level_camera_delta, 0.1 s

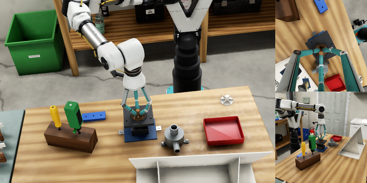R -89 1083 1039, 0 100 1, 83 0 56, 12, tips 0 -12 200, 10 6 200, -11 7 199. Camera 1198, -6 68 73, 100 8 0

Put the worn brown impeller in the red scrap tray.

R500484500500500500488t500507497i489493496m509494496
